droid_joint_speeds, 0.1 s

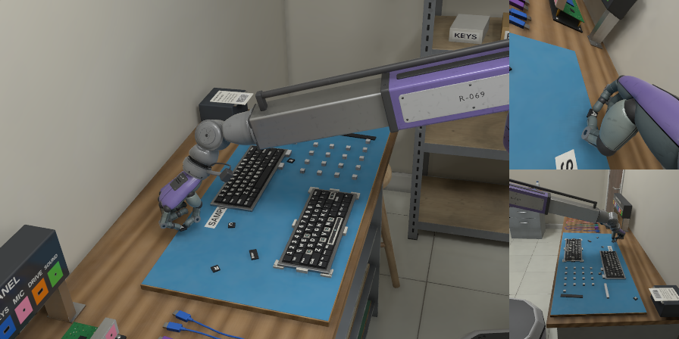R joints 11 76 255 30 -50 -53, 842 -72 30, 0 0 -100, 88 47 0, 0, tips 19 35 105, 19 59 104, 7 33 78, -8 29 70, -16 30 61. Torso joints 706. Base. Camera 597 1015 872, 5 -84 -54, -100 -1 -8

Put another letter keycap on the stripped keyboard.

[0.00, 0.00, 0.000, 0.00, 0.00, 0.00, 1.00, 0.000, 0.000, 0.000, 0.000, 0.000, 0.000, 0.005, -0.004, -0.012, 0.001, -0.003, -0.011, 0.000, 0.000, 0.000, 0.000, 0.000, 0.000, 0.00]
